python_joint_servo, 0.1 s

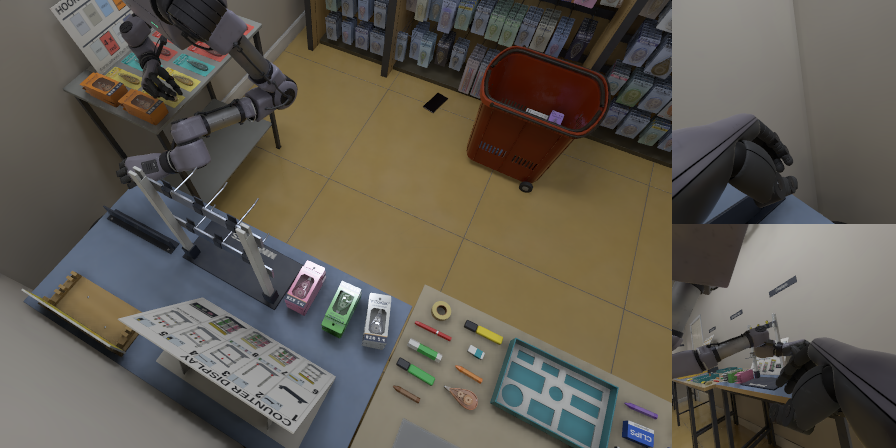R joints -60 14 138 100 -60 -56, 79 -39 142, -16 87 -46, 76 41 50, 22, tips 15 28 124, 22 66 125, 5 65 126, -11 40 66, -27 37 59. L joints -32 5 137 55 -48 -20, 343 119 133, 27 -64 -72, -86 18 -48, 14, tips 15 -32 124, 22 -62 126, 5 -61 125, -12 -62 122, -31 -63 110. Torso joints 517. Base. Camera 428 1023 1072, -34 -34 -88, -70 72 -1
right.servo_j([-1.053, 0.245, 2.409, 1.747, -1.045, -0.970])
right.gripper.move(0.022)
right.move_thumb(0.015, 0.028, 0.124)
right.move_index(0.022, 0.066, 0.125)
right.move_middle(0.005, 0.065, 0.126)
right.move_ring(-0.011, 0.040, 0.066)
right.move_little(-0.027, 0.037, 0.059)
left.servo_j([-0.553, 0.083, 2.383, 0.958, -0.831, -0.343])
left.gripper.move(0.014)
left.move_thumb(0.015, -0.032, 0.124)
left.move_index(0.022, -0.062, 0.126)
left.move_middle(0.005, -0.061, 0.125)
left.move_ring(-0.012, -0.062, 0.122)
left.move_little(-0.031, -0.063, 0.110)
torso.move(0.517)
base.move(0.000, 0.000, 0.000)

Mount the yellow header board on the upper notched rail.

right.servo_j([-1.053, 0.243, 2.409, 1.746, -1.046, -0.970])
right.move_thumb(0.015, 0.028, 0.125)
right.move_index(0.023, 0.066, 0.125)
left.servo_j([-0.508, 0.081, 2.361, 0.897, -0.815, -0.296])
left.move_index(0.021, -0.062, 0.125)
left.move_ring(-0.013, -0.062, 0.122)
